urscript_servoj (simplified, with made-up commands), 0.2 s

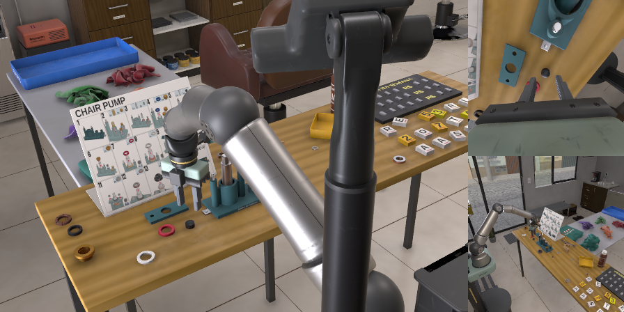R joints -21 41 -26 85 20 58 50, 626 41 71, 0 0 -100, -87 -50 0, 40. Torso joints 506. Base. Camera -423 479 861, 76 -41 -51, -51 -86 -6
servoj([-0.3672, 0.7183, -0.4564, 1.4845, 0.3523, 1.0205, 0.8746])
rq_move(163)
set_torso([0.506])
set_base([0.000, 0.000, 0.0000])

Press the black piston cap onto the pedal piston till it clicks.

servoj([-0.3689, 0.7384, -0.4448, 1.5021, 0.3633, 0.9827, 0.8736])
